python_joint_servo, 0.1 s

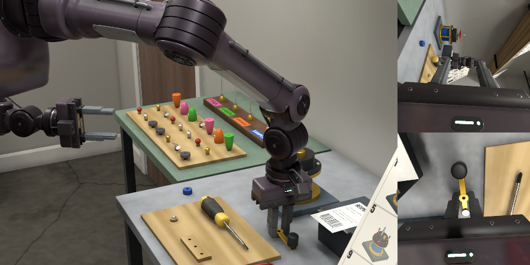R joints 95 87 -132 88 -50 7 29, 344 -524 16, 5 10 -99, -89 45 0, 17. L joints -38 14 -22 120 -34 7 82, 297 -79 160, 51 -86 0, 0 0 100, 50. Torso joints 783. Base. Camera -629 -1207 693, 69 63 -36, 67 -75 -4
right.servo_j([1.652, 1.519, -2.303, 1.541, -0.867, 0.118, 0.503])
right.gripper.move(0.017)
left.servo_j([-0.662, 0.244, -0.385, 2.088, -0.588, 0.121, 1.425])
left.gripper.move(0.050)
torso.move(0.783)
base.move(0.000, 0.000, 0.000)

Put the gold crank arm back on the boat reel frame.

right.servo_j([1.664, 1.534, -2.291, 1.553, -0.892, 0.110, 0.497])
right.gripper.move(0.000)
